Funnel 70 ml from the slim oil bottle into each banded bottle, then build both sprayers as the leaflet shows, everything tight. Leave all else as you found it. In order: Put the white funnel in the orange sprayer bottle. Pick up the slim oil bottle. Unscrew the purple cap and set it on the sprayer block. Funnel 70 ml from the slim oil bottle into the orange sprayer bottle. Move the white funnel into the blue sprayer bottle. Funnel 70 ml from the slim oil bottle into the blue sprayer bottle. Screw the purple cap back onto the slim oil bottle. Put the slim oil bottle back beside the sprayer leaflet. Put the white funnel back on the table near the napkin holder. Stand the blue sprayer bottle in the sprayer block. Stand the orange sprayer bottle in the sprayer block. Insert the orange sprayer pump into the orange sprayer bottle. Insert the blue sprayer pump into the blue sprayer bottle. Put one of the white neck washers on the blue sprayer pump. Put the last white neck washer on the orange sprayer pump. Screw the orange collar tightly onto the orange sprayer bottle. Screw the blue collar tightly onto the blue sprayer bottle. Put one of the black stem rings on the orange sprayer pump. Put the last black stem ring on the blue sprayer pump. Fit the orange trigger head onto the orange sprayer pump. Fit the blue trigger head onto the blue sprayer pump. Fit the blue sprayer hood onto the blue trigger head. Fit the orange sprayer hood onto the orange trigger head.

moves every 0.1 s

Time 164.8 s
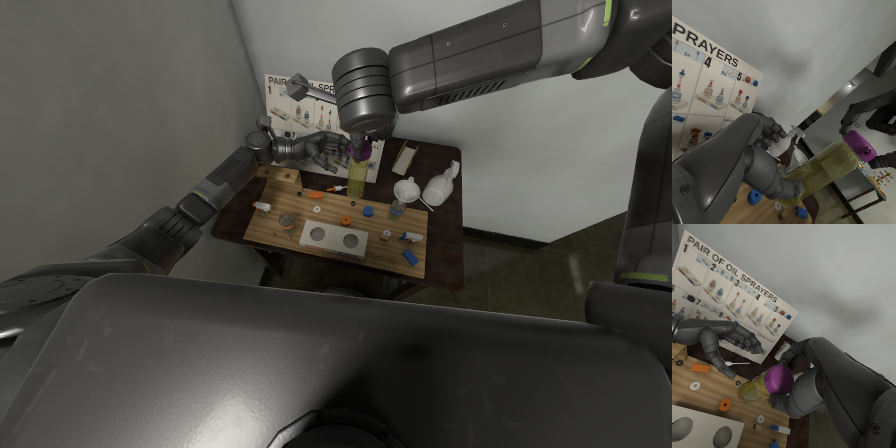C565 R516593338500600500530500595040t515520624i524575625m506574625r490543556l478542551e581521306 L505618354582514444444502417070t515496624i521411625m504411625r487411621l472409608e416607293 E506564

R504493490500466500500
R503493491500468500500
R503494492500472500500 L500499497501500499500
R502496494500483500500e516500491 L499500487505498498500
Re507498496 L497501475511496496500e485511475
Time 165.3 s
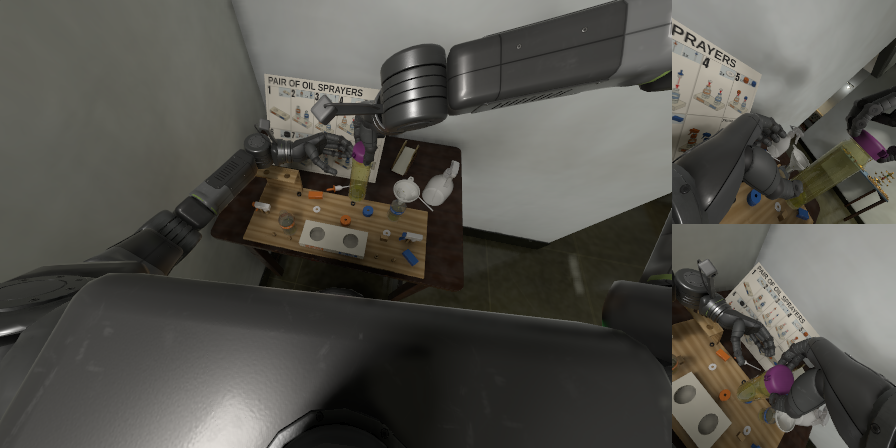C565 R517591335501600500488500599040t515520624i524575625m506574625r490543556l478542551e595521300 L505618351583515446445507417070t515496624i521411625m504411625r487411621l472409608e415608291 E506564

L495501462517493495500
L494501453521491493500
L494503448523490493500
R500499499500500500500 L495503448523490493500
R501499500 L496503448524490492500
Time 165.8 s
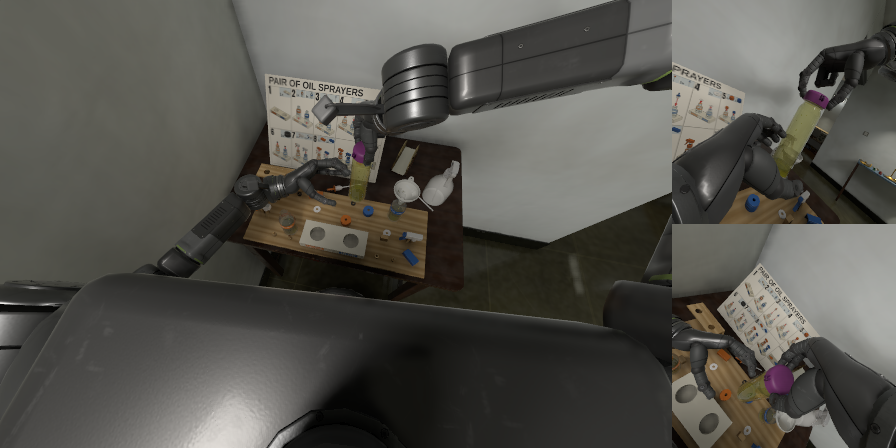C565 R517591335500600500487500599040t515520624i524575625m506574625r490543556l478542551e596520300 L503620330592522467460542418070t515496624i521411625m504411625r487411621l472409608e407617265 E506564

L496503448524491492500e510517431
L495504448524491492500e515513430
L495504448523491493500e520508432
L495505448523490492500e526504432
L496505449523491492500
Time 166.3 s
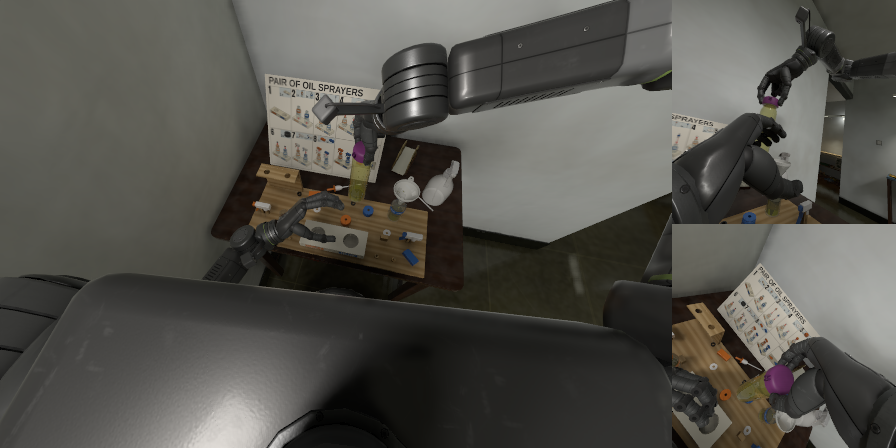C565 R517591335500600500487500599040t515520624i524575625m506574625r490543556l478542551e596521300 L500622306598518491480575437070t515496624i521411625m504411625r487411621l472409608e415623231 E506564

L497504457520492493500
L498503466516494495500
L499502480510497497500
hold
hold
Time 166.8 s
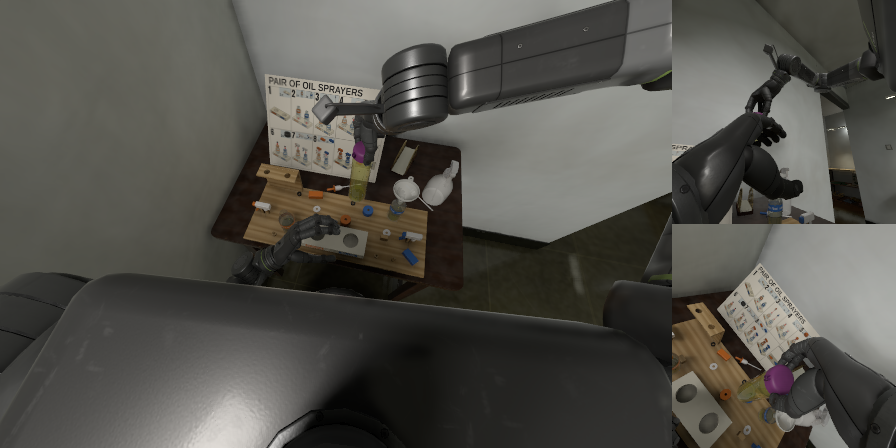C565 R517591336500600500487500599040t515520624i524575625m506574625r490543556l478542551e595521300 L499623294599514502489587452070t515496624i521411625m504411625r487411621l472409608e423621215 E506564

hold
hold
hold
hold
L500500501
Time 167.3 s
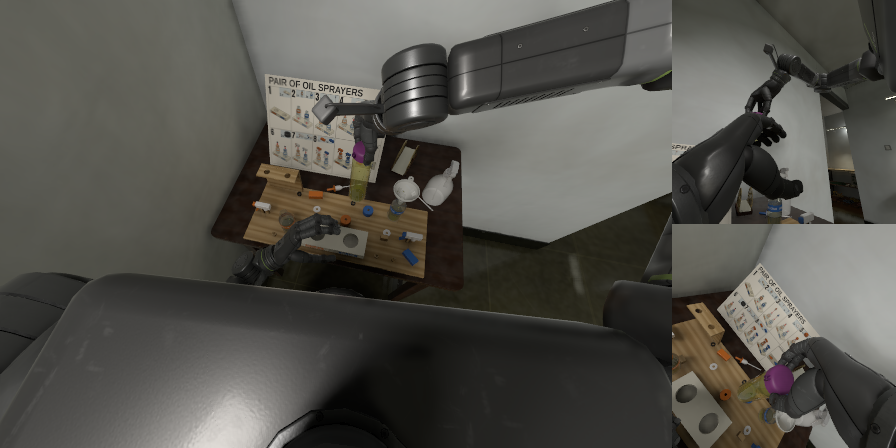C565 R517591335500600500487500599040t515520624i524575625m506574625r490543556l478542551e596521300 L499623294599513501489587452070t515496624i521411625m504411625r487411621l472409608e423621216 E506564

hold
hold
hold
B500500501
B501503508
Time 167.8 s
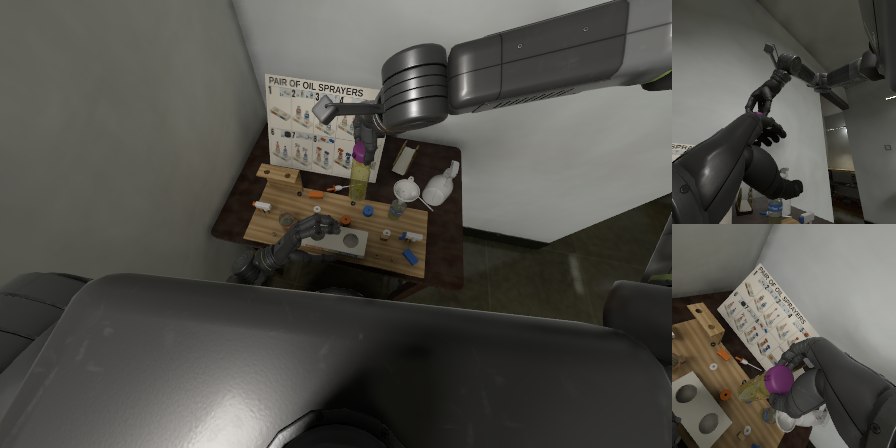C565 R517591335500600500487500599040t515520624i524575625m506574625r490543556l478542551e596521300 L499623295599513501489587452070t515496624i521411625m504411625r487411621l472409608e423621216 E506564

B503507522
B505513538
B506518552
L498500502 B507521562
B507523570
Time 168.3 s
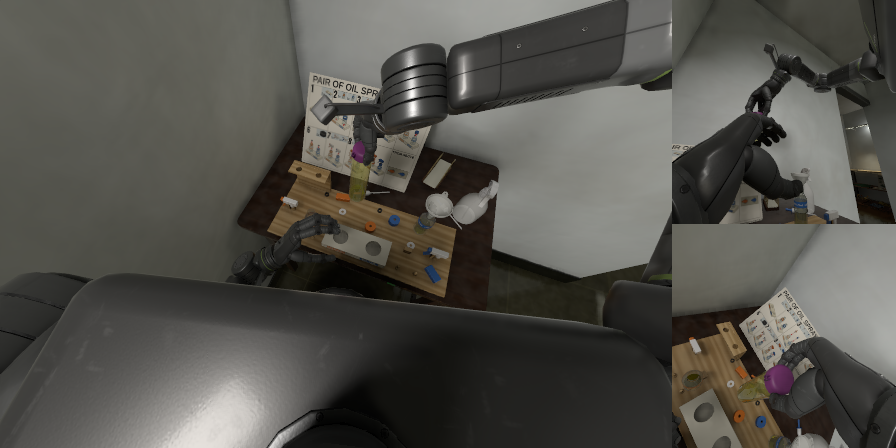C565 R516591335500600500487500599040t515520624i524575625m506574625r490543556l478542551e598521297 L499623295599513501489587452070t515496624i521411625m504411625r487411621l472409608e424621217 E506564

B507525573
B507524572
B507522566
B506519557
B505515545
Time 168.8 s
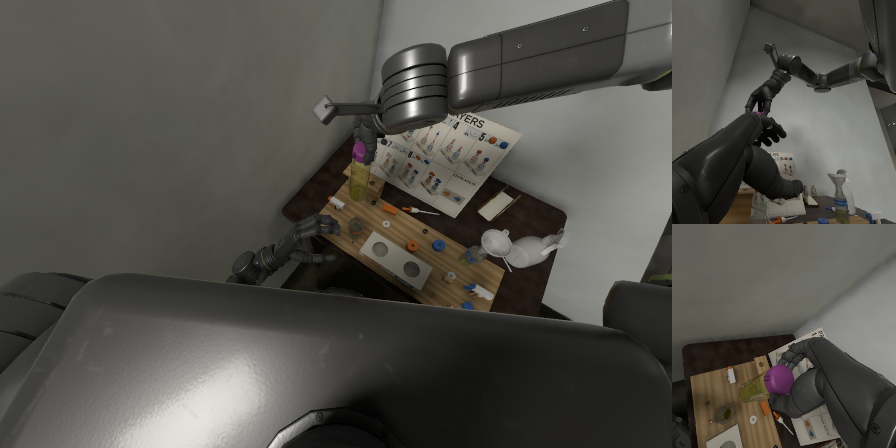C565 R517591335501600500487500599040t515520624i524575625m506574625r490543556l478542551e598521298 L499623294599513501489587452070t515496624i521411625m504411625r487411621l472409608e424621217 E506564

B504510531
B502505514
hold
hold
R501499499
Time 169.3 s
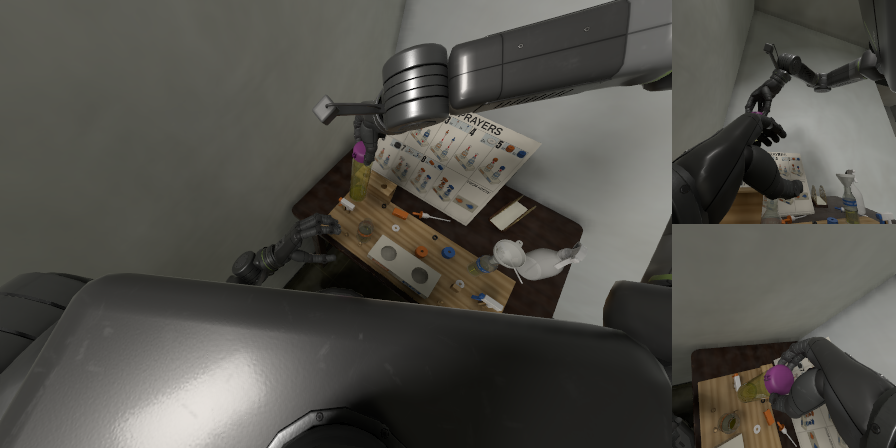C565 R517591335500600500487500599040t515520624i524575625m506574625r490543556l478542551e595521300 L499623295599513501489587452070t515496624i521411625m504411625r487411621l472409608e423621216 E506564

hold
hold
hold
E487500
E460500
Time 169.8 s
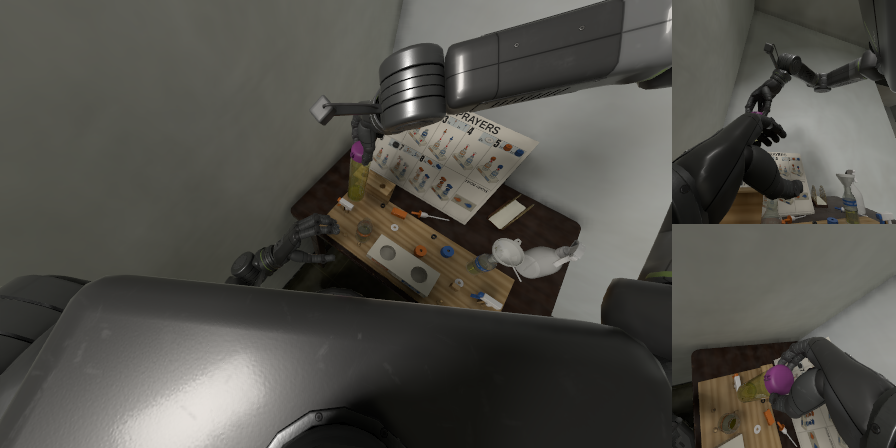C565 R514591336500600500485500599040t515520624i524575625m506574625r490543556l478542551e594521302 L498623295599513504490587452070t515496624i521411625m504411625r487411621l472409608e424621214 E505564

E426500
E395500
E377500
E374500
E389499
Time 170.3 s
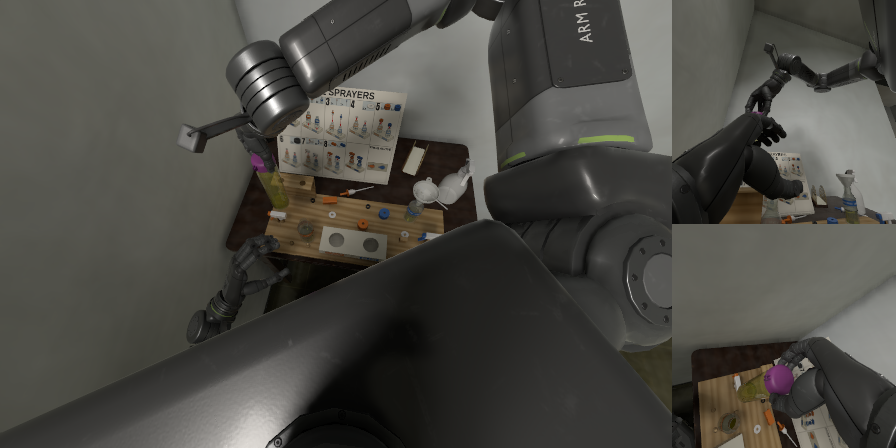C565 R458591327500600500434500576040t515520624i524575625m506574625r490543556l478542551e543521341 L466623283582513556517587454070t515496624i521411625m504411625r487411621l472409608e447621176 E472564

E420499
hold
hold
hold
hold
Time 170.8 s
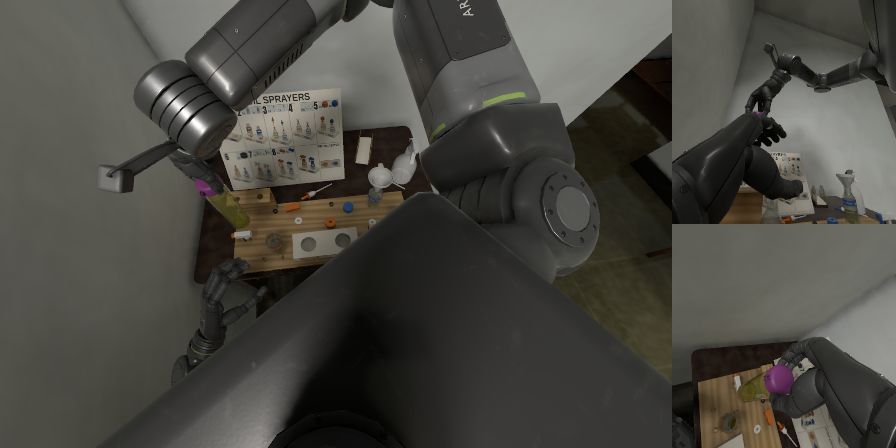C564 R439591316500600500420500560040t515520624i524575625m506574625r490543556l478542551e519521348 L456623275568513572527587459070t515496624i521411625m504411625r487411621l472409608e460621165 E460564

hold
hold
hold
R491500509500501500500
R481501518500502500500
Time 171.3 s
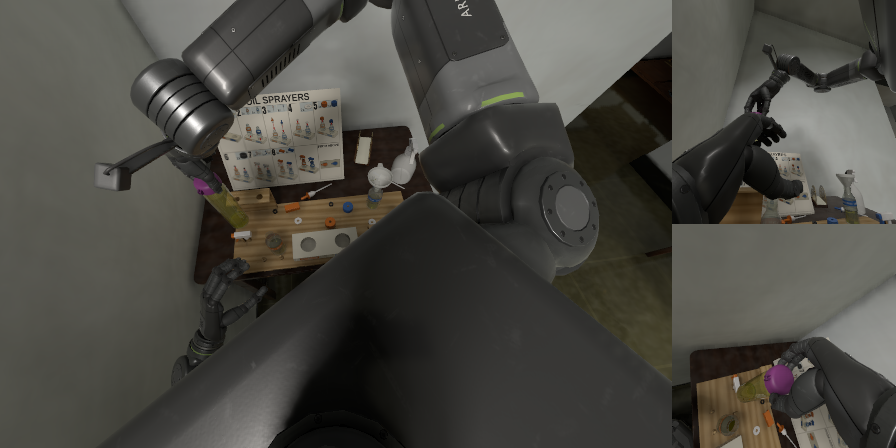C564 R437591317500600500420500561040t515520624i524575625m506574625r490543556l478542551e519521348 L456623275568513572527587459070t515496624i521411625m504411625r487411621l472409608e460621165 E460564

R470503528500504500500
R463503534500504500500e483508497
R459503539500505500500e480507495
R458503539500505500500e477509494
R459505538500505500500e475513493
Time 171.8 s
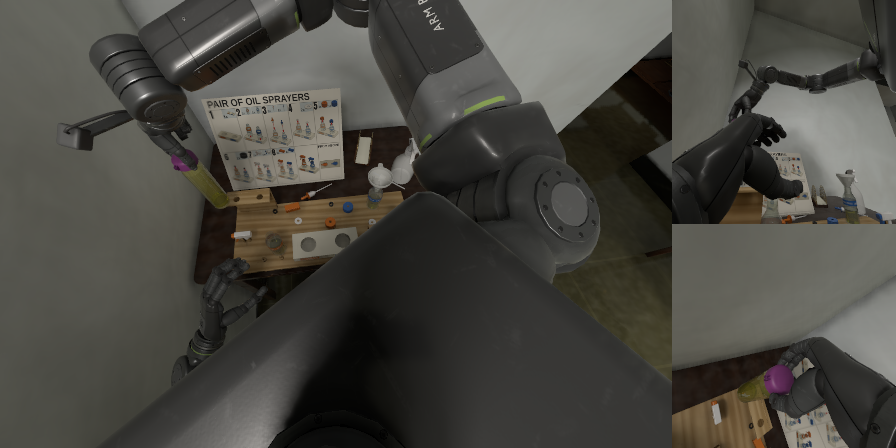C564 R419593334501600500425501566040t515520624i524575625m506574625r490543556l478542551e510525346 L456623275568513572527587459070t515496624i521411625m504411625r487411621l472409608e460621165 E460564

R460506538500505501500e473515492
R462512538500505501500t501519496i497490499e472520491
R464518537500505501500e470522489
R468528535500505500500
R472533533500505500500
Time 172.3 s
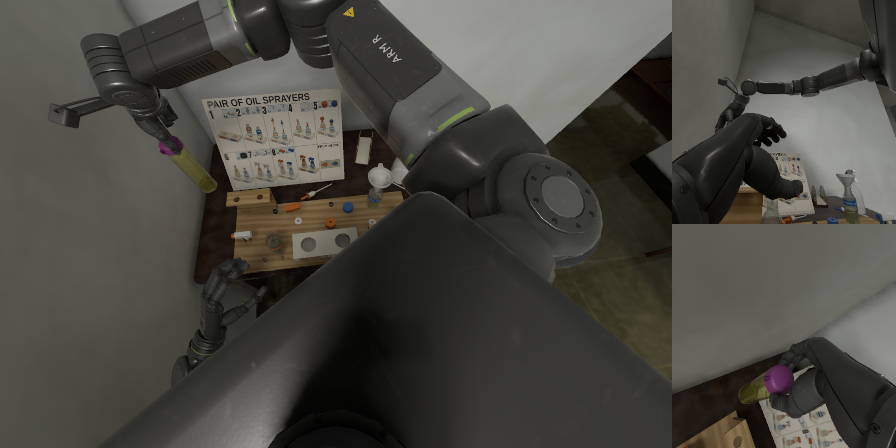C564 R401602352502600499431502572040t515520624i523576626m506575625r490543556l478542551e497535341 L456623275568513572527587459070t515496624i521411625m504411625r487411621l472409608e460621165 E460564

R477538530500505500500t501517496
R480540526501505501500
R486542519501504501500
R491543512
R496539505
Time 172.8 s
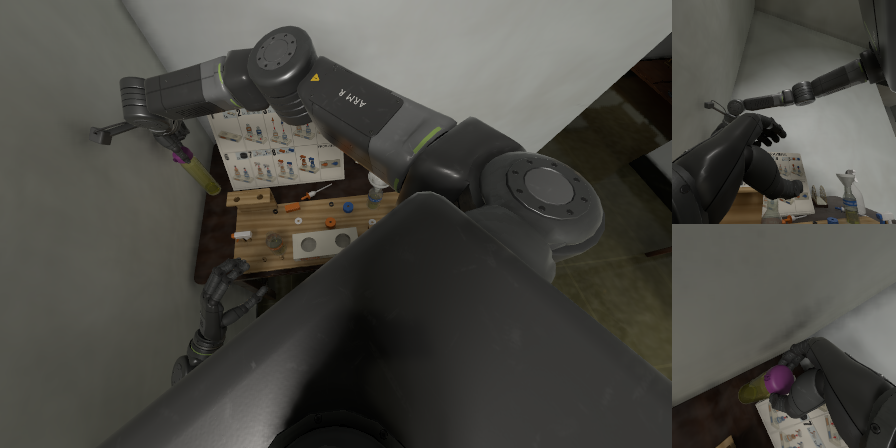C564 R394623362502600499435503576040t515520624i523576626m506575625r490543556l478542551e486552333 L456623275568513572527587459070t515496624i521411625m504411625r487411621l472409608e461621165 E460564

R499531501
R501518500
hold
hold
hold
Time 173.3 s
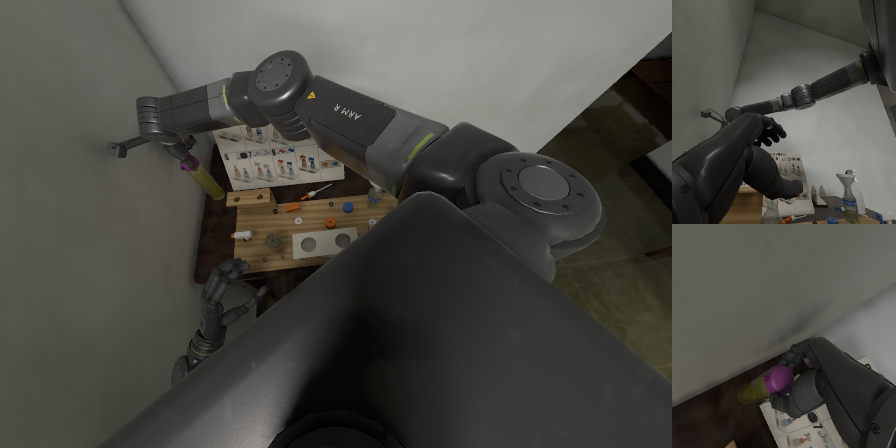C564 R394630362502600499435502576040t515520624i523576626m506575625r490543556l478542551e484558331 L456623275568513572527587459070t515496624i521411625m504411625r487411621l472409608e461621165 E460564

Rt500518496i499490498
R500499500
R498504500
R496509500
R497511500
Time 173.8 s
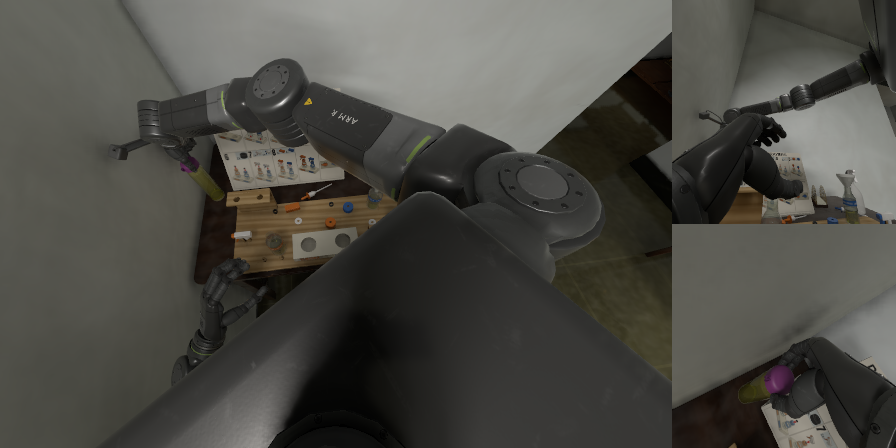C564 R392632362502600499435502576040t514520624i523576626m506575625r490543556l478542551e483560329 L456623275568513572527587459070t515496624i521411625m504411625r487411621l472409608e460621165 E460564

R499509500e497512495
hold
Rt501514497i499492498m501494498
Rt500505500i500497500m500498500
R501502500t500499500i500501500m500501500
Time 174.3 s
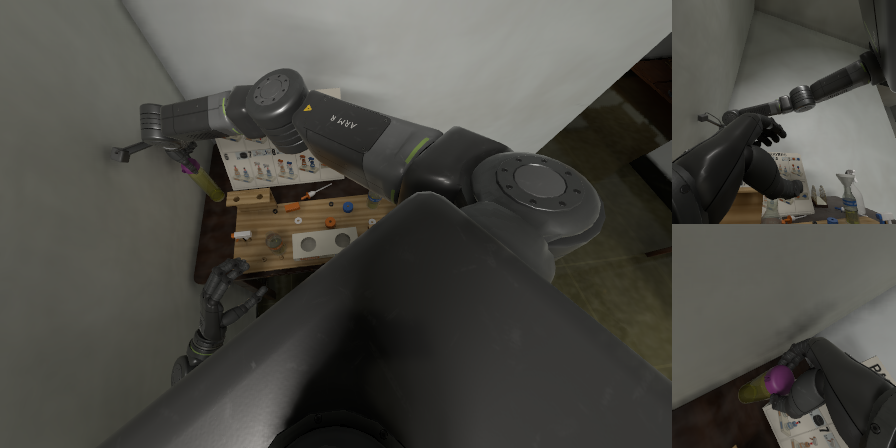C564 R392633362501600499435502576041t514519624i523576626m506575625r490543556l478542551e482563328 L456623275568513572527587459070t515496624i521411625m504411625r487411621l472409608e460621165 E460564

Rt500499500i500502500
Rt500499500i500502500m500502500
Rt500498500i500503500m500503500
Rt500494500i500505500m500506500r500499501l500499501
Rt501491500i500508500m500509500r500500503l500500503
